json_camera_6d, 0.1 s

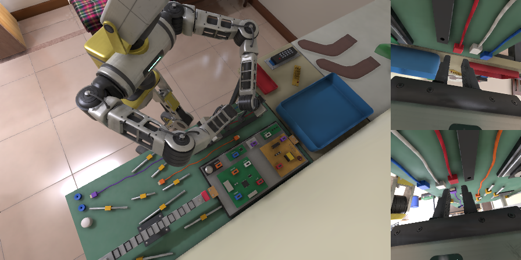R 2 57 846, -61 59 54, 51 81 -30, 23. L 325 -123 926, 56 -6 83, -52 -80 30, 24. Base. Camera 1631, 3 -36 -93
{"right": {"position": [0.002, 0.057, 0.846], "rotation": [0.606, -0.096, 0.789, 0.514, 0.805, -0.296], "gripper": 0.023}, "left": {"position": [0.325, -0.123, 0.926], "rotation": [-0.643, 0.596, 0.481, -0.522, -0.801, 0.295], "gripper": 0.024}, "base": [0.000, 0.000, 0.000]}

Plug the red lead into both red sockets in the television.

{"right": {"position": [0.001, 0.058, 0.851], "rotation": [0.606, -0.096, 0.789, 0.513, 0.805, -0.296], "gripper": 0.023}, "left": {"position": [0.325, -0.121, 0.932], "rotation": [-0.646, 0.591, 0.483, -0.514, -0.805, 0.297], "gripper": 0.024}, "base": [0.000, 0.000, 0.000]}
